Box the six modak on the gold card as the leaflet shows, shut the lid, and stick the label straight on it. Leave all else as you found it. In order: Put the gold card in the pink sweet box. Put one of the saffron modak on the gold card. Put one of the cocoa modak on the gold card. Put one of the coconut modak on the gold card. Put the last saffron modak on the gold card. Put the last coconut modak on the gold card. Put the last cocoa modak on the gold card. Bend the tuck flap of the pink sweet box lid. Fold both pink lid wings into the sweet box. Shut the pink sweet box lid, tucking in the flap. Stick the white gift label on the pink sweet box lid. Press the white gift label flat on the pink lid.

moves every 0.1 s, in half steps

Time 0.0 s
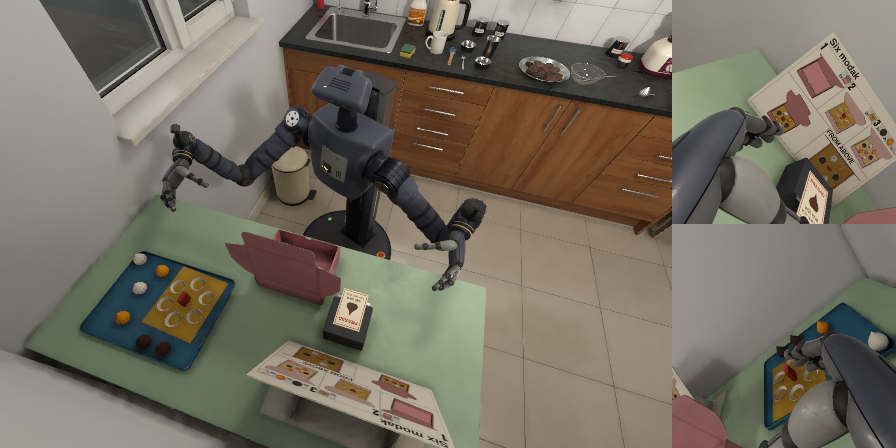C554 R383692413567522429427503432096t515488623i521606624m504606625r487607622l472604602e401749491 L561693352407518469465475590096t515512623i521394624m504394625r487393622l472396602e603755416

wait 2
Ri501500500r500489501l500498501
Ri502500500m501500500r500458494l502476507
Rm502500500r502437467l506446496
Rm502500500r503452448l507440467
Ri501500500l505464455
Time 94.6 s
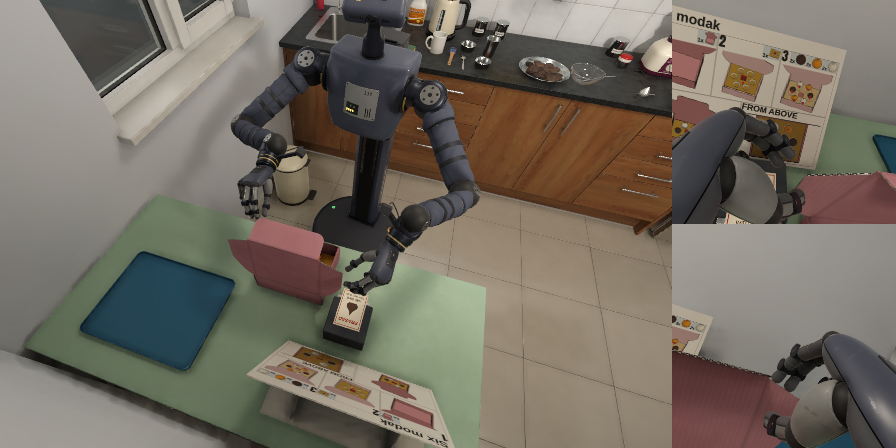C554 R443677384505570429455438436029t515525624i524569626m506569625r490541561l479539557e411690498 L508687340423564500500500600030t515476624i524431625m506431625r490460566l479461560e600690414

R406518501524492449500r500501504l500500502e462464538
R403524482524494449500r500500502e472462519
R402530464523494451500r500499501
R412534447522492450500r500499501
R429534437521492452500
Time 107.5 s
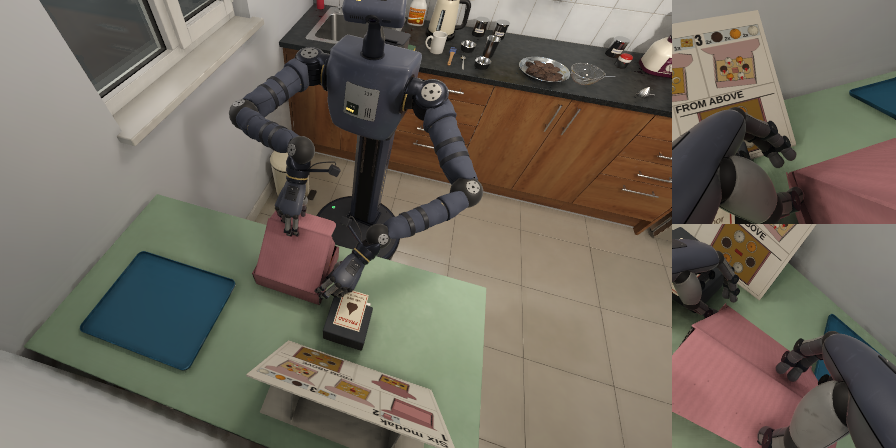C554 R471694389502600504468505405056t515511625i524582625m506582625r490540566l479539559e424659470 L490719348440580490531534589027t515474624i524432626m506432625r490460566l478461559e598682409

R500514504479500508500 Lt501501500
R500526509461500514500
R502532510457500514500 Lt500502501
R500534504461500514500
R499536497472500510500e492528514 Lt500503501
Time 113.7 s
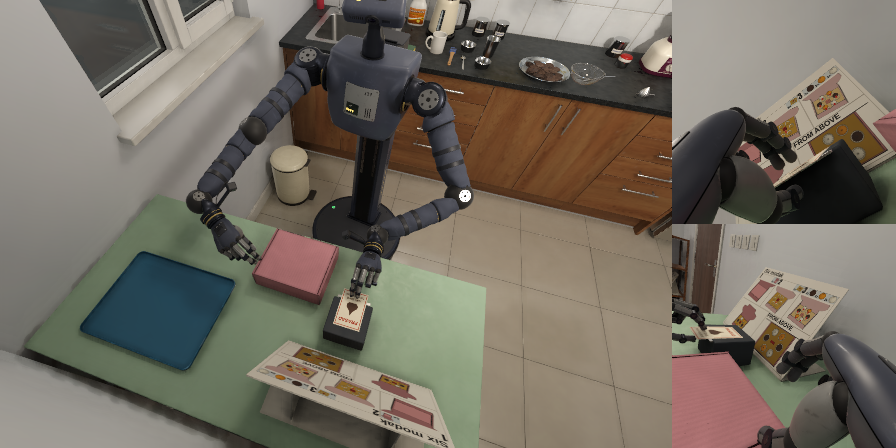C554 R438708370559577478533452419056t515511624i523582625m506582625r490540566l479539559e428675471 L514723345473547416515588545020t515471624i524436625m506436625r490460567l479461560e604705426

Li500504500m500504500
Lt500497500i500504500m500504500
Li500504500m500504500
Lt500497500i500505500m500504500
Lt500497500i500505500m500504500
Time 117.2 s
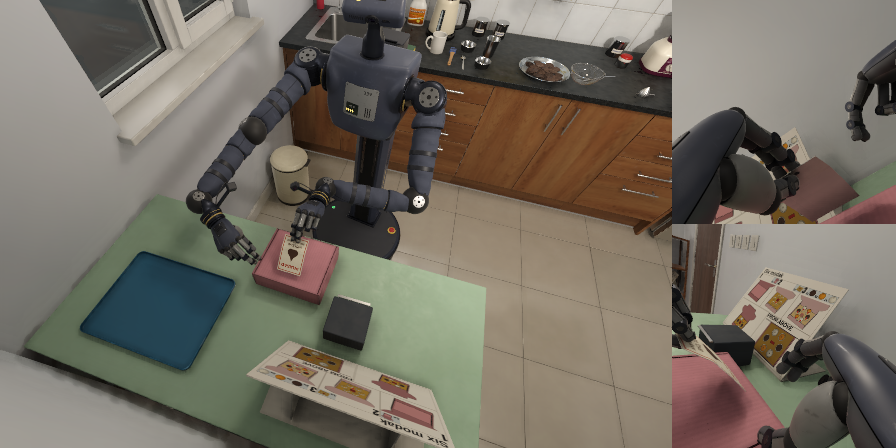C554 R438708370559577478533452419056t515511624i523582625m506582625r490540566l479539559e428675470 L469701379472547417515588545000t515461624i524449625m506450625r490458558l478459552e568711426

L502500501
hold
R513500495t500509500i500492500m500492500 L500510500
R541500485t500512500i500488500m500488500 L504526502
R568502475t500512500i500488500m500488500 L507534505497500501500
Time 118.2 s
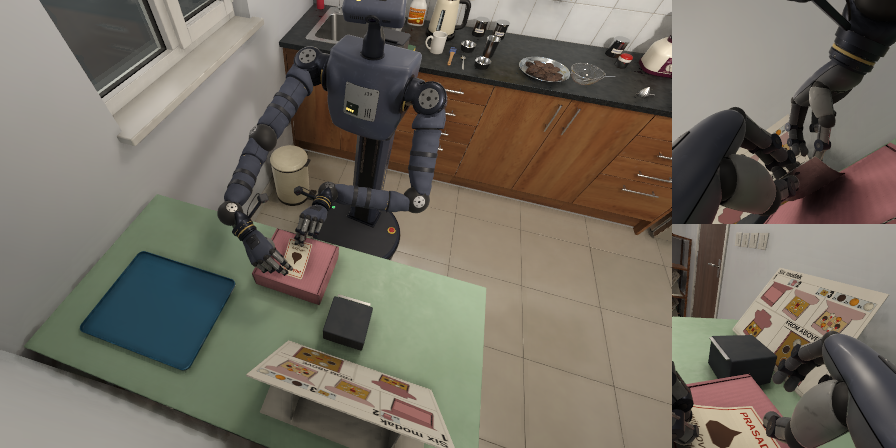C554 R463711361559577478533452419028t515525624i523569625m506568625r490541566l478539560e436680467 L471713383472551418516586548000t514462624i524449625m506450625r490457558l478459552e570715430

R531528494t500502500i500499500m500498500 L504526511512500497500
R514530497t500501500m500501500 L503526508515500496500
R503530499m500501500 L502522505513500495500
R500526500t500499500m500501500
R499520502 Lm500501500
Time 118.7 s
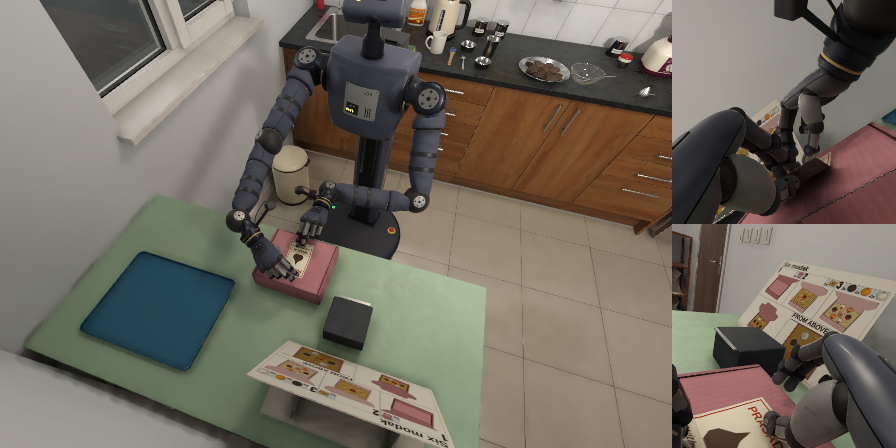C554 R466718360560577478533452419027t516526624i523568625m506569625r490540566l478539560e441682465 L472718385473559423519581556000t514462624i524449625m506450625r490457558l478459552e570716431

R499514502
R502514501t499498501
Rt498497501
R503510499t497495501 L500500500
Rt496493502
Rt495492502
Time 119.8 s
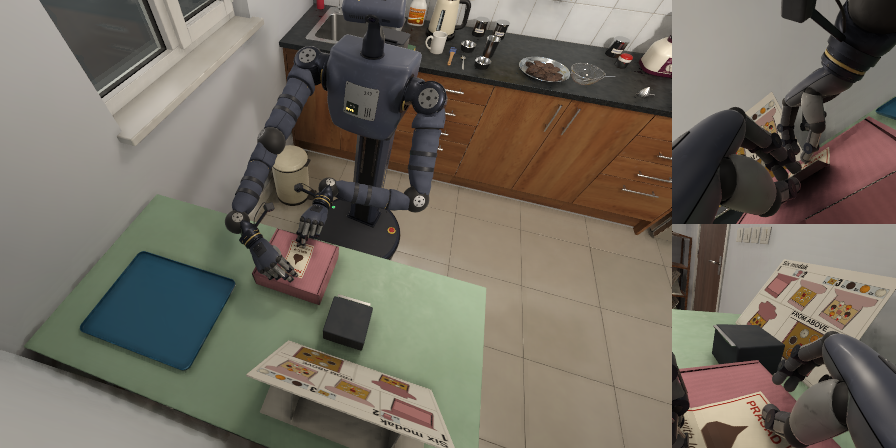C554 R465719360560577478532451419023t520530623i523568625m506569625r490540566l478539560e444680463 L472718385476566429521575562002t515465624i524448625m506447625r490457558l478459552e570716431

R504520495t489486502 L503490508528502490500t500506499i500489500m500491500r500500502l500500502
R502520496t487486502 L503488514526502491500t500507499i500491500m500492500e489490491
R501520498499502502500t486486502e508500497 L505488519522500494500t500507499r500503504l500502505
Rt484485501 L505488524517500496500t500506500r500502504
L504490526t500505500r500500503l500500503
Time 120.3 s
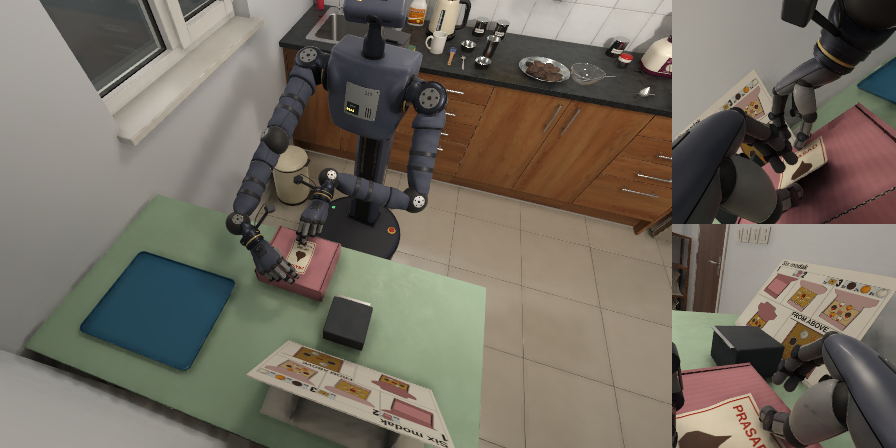C554 R466719359560577478532452419024t520529624i523568625m506569625r490540566l478539560e447677461 L473717389480580444526560576019t515472624i524438625m506438625r490460562l478461557e567714429

Rt483484500 L504494517t501501501r500499503l501500502
Rt484482500 L503502503501500498500t501496501r500500502
Rt484481500 L500504496t500495500r500500502
Rt485480501 Lt500496500r500501501l500500501
Rt485480501 Lr500501501
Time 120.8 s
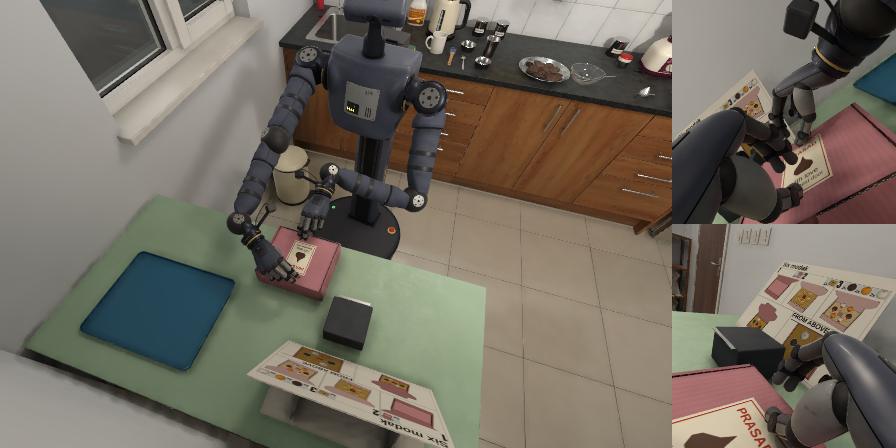C554 R466719359560577477532451419023t516530623i523568625m506569625r490540566l478539560e447677461 L474716392481581444526559576017t515469624i524438625m506438625r490460565l479461559e568715430

Rt485479500
Rt485478500
Rt484477500 L494504493
Rt484477500 L493504491
Rt484476500 L494504493
Rt484475500
L497504497
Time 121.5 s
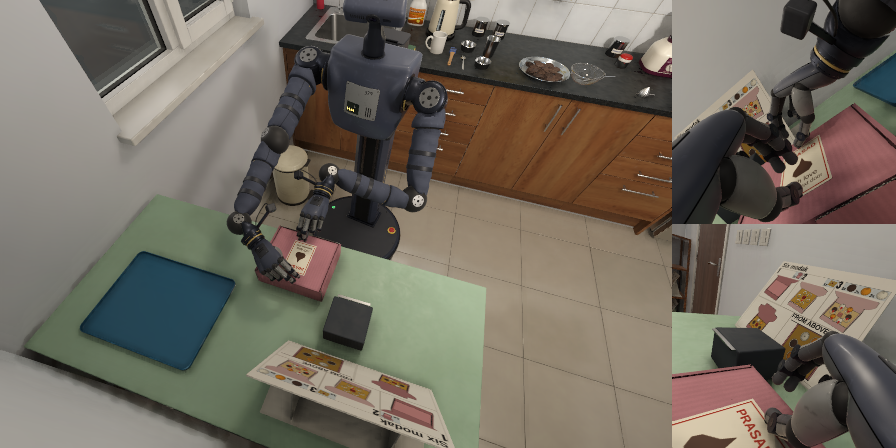C554 R466719359560577477532451419025t515528624i523568625m506569625r490540566l478539560e447677461 L474716391481581444526559576016t515469624i524438625m506438625r490460566l479461559e567715430

Rt484475499
R492522503t484475499 L507494494t500508500i500493500m500492500
R501512507t484474499 L528474495t500516500i500484500m500484500
R512506512 L551458487t500515500i500485500m500485500
R529508504t488476499 L575456463e568478473
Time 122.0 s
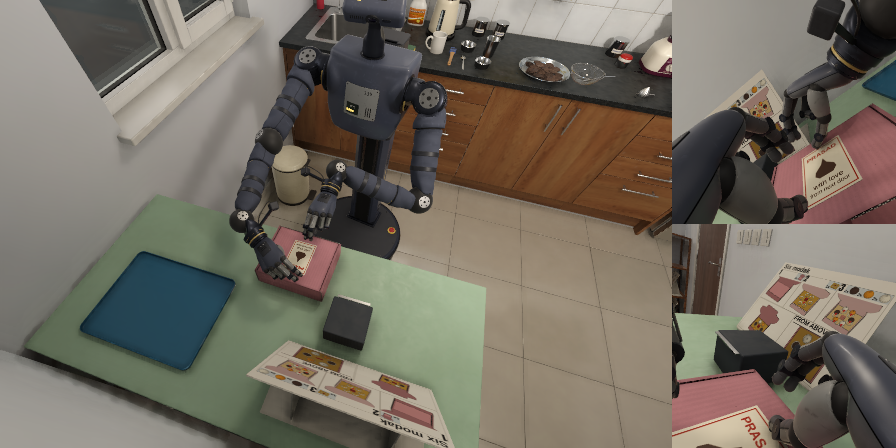C554 R469717360560577477532451419030t507523624i523568625m506569625r490540566l478539560e441682465 L482709389481581444526559576046t515484625i524422626m506422625r490460566l479461559e572714428

R535512495t491478499 L592458438e592468468
R504518502t498481500 L601462422e601462474
R466522513t503486501 L601464417e602456481
R440522522t505487501 L600464419e603450488
R440518528t503485501 L593464427e596450496
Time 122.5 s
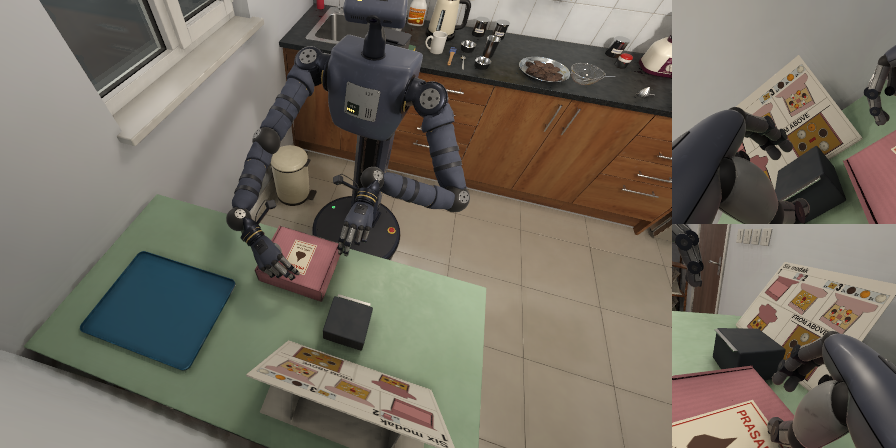C554 R464717361559577477532451419030t510523624i523568625m506569625r490540566l478539560e438683467 L509699369481581445526559577050t515486624i524421626m506421625r490460566l479461560e598703422

R487516525t501485501 L573470442e577456499
R543514516t500486501 L551478457
R578516512t501487501e488526523 L529490473
R572518516t503489501
R525518533t503491501
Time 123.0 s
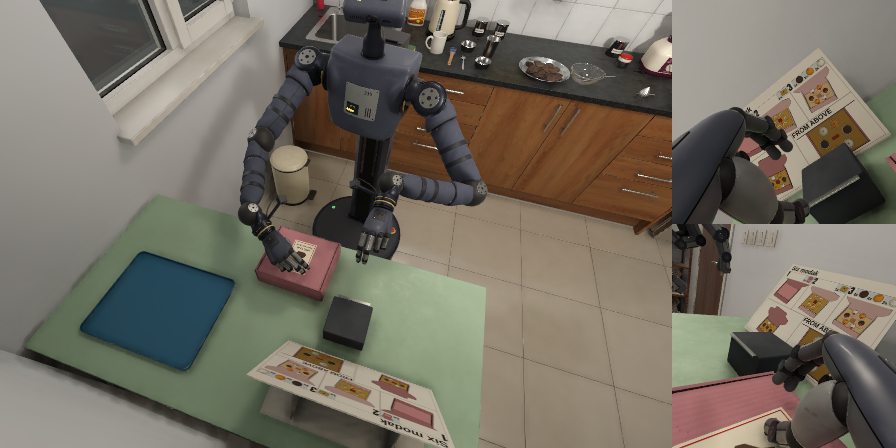C554 R474717366559578477532451419032t512521625i523568625m506569625r490540566l478539560e432688473 L519695361481581445527559576050t515486624i524421626m506421625r490460566l479461560e610696422

R474518550t503492501
R448514560t502491501
R453512558t498491500
R502510540t496492500
R552510520e492504514
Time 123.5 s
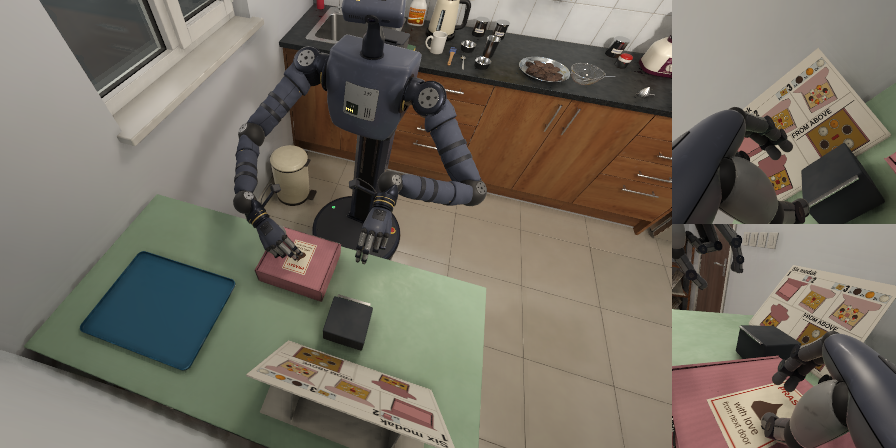C554 R469718378559577477532451419030t516523624i523568625m506569625r490540566l478539560e421692485 L518695362481581444527559576050t515486624i524421625m506421625r490460566l479461560e610696422

R578510510t497492501
R571512511t498493501
R521512518t498494501
R465512524
R437510525t499493501
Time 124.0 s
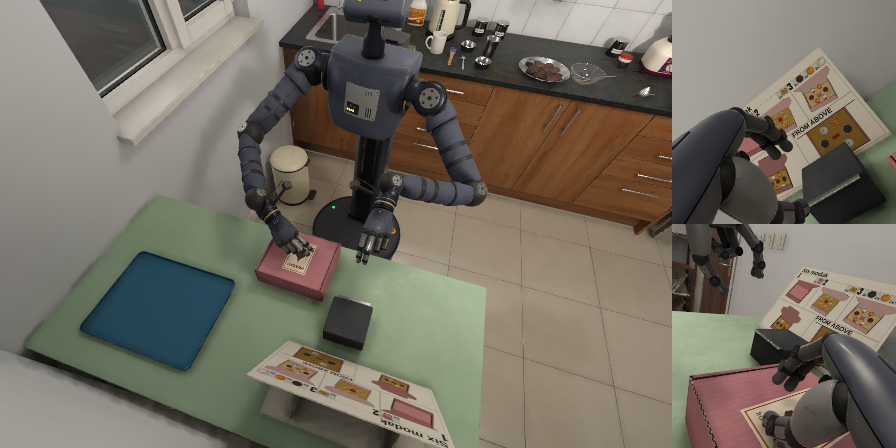C554 R474718382559577477532451419028t517525624i523568625m506569625r490540566l478539560e420692488 L519695361481581445526559577050t515486624i524421626m506421625r490460566l479461560e610696422

R435504524t497492501
R449490517
R464474513t496493501
R462458512t497497500e472472514
R452450516t500505499
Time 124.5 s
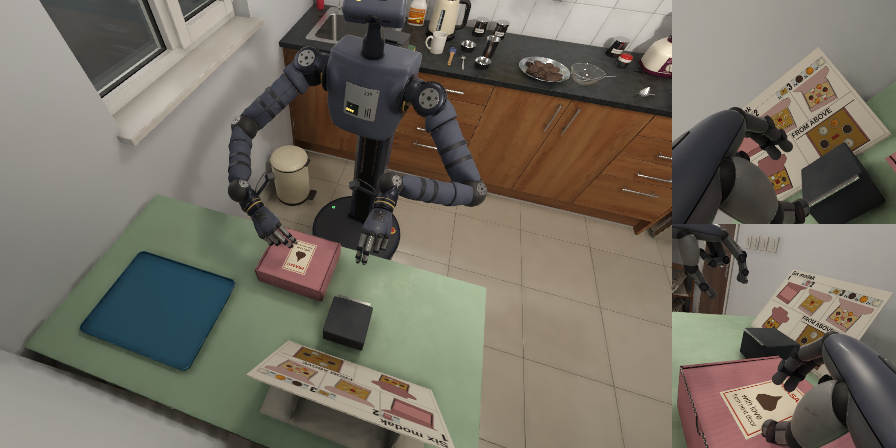C554 R462712386559577477532452419034t513519625i523568625m506569625r490540566l478539560e414690493 L518695361481581445526559577050t515486624i524421626m506421625r490460566l479461560e610696422

R428452521t502506499
R407458523t502505499
R394466524t501503500
R395468522
R396470523e482472512
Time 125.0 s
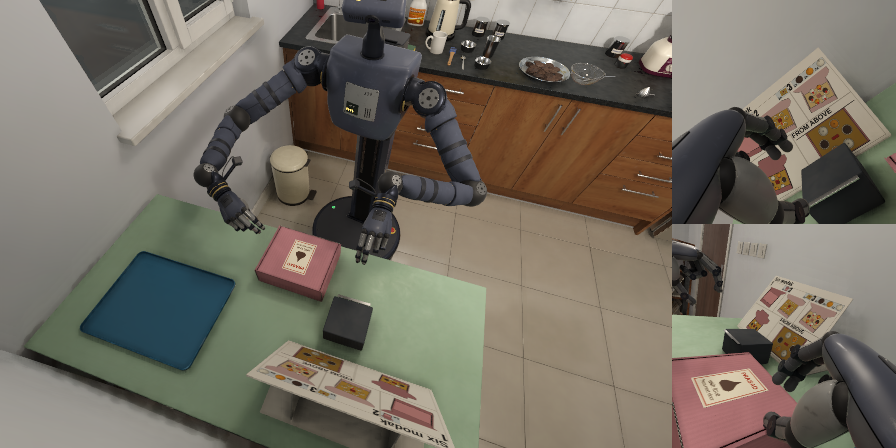C554 R436702392559577477532451419028t515525624i523568625m506569625r490540566l478539560e408684499 L518695361481581444526559576050t515486624i524421626m506421625r490460566l479461560e610696422

R404470521e484470506
R422476519e489476500
R444484513
R472492505
hold
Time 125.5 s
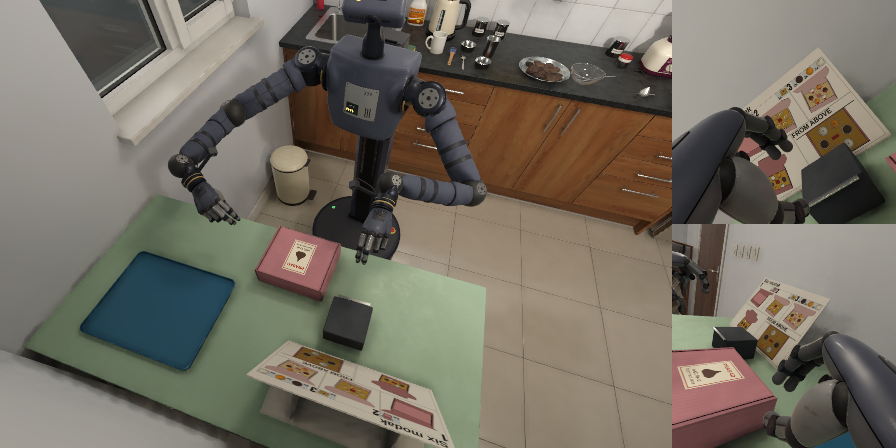C554 R420697396559577477532451419028t515525624i523568625m506569625r490540566l478539560e405678500 L518695361481581444526559577050t515486624i524421625m506421625r490460566l479461560e610696422

hold
hold
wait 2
L501500503
L505498504
hold
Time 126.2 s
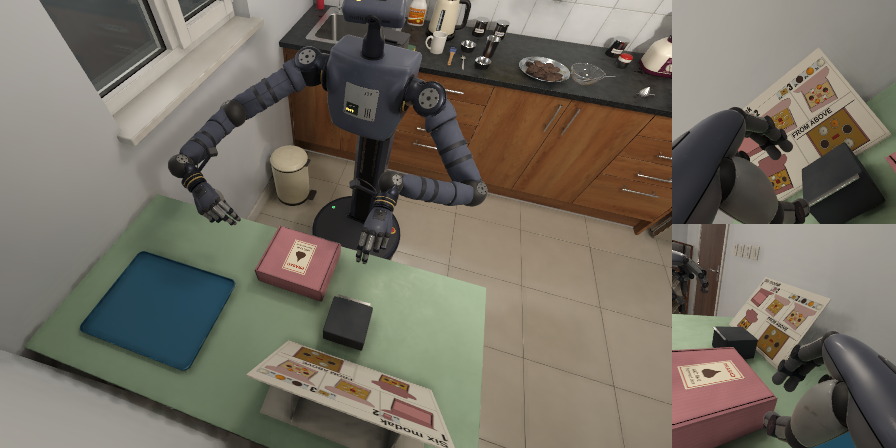C554 R421697395559577477532452419028t515525624i523568625m506569625r490540566l478539560e405678499 L519695362481581444526559576050t515486624i524421625m506421625r490460566l479461560e610696422

L501500503
hold
hold
hold
hold
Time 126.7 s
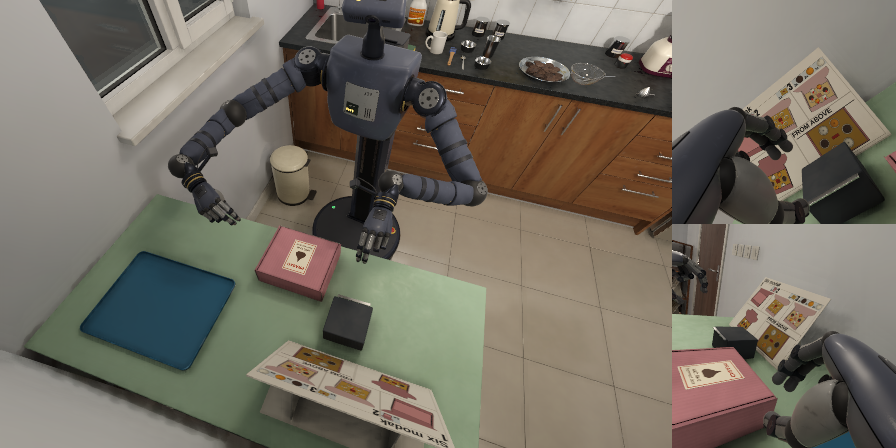C554 R421697395559577477532452419028t515525624i523568625m506569625r490540566l478539560e405678499 L519695362481581444526559577050t515486624i524421625m506421625r490460566l479461560e611696422

hold
hold
hold
hold
hold
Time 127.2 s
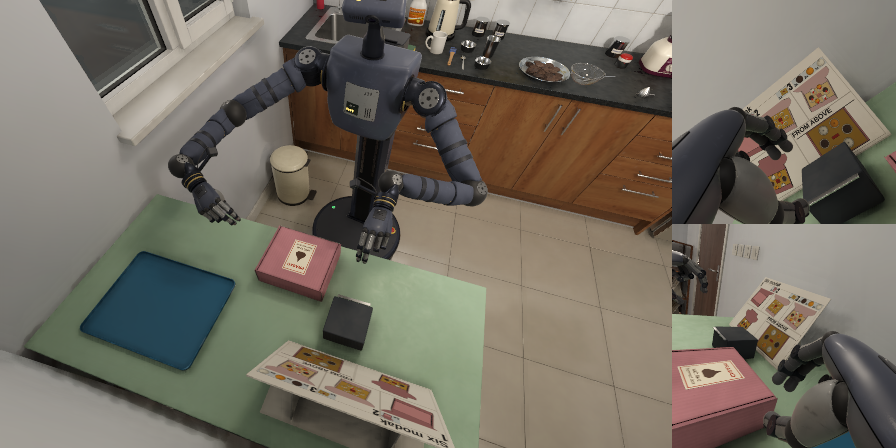C554 R421697395559577477532452419028t515525624i523568625m506569625r490540566l478539560e405678499 L519695362481581444526559577050t515486624i524421625m506421625r490460566l479461560e611696422

done
